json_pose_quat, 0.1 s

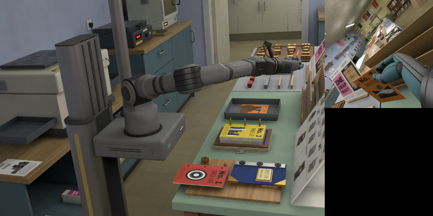R 605 314 187, 18 98 -4, 95 -18 -26, 0, tips 13 32 104, 18 43 105, 4 44 105. Base. Camera 635 -1274 588, -34 88 -34, 94 32 -10
{"arm": {"position": [0.605, 0.314, 0.187], "rotation": [0.510, -0.609, -0.386, -0.469], "gripper": 0.000, "thumb": [0.013, 0.032, 0.104], "index": [0.018, 0.043, 0.105], "middle": [0.004, 0.044, 0.105]}, "base": [0.000, 0.000, 0.000]}

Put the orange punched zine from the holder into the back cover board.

{"arm": {"position": [0.566, 0.250, 0.177], "rotation": [0.548, -0.641, -0.344, -0.413], "thumb": [0.014, 0.045, 0.099], "index": [0.017, 0.035, 0.102], "middle": [0.004, 0.040, 0.103]}}
